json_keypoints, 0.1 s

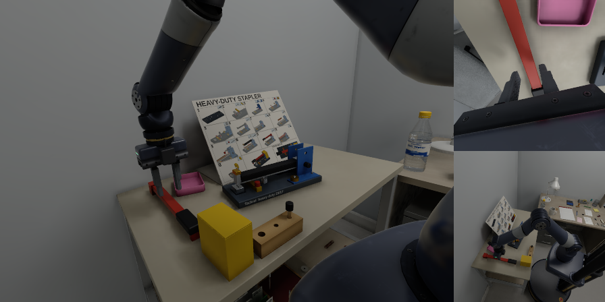R 533 256 73, 0 0 -100, 25 -97 0, 37. Camera 24 268 318, 90 -31 -31, -35 -93 -8
{"arm": {"points": [532.4, 256.3, 193.3, 525.6, 283.4, 73.1, 539.6, 228.3, 73.4]}}

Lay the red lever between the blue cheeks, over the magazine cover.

{"arm": {"points": [532.4, 257.1, 188.7, 525.4, 283.9, 68.6, 539.8, 228.9, 68.9]}}
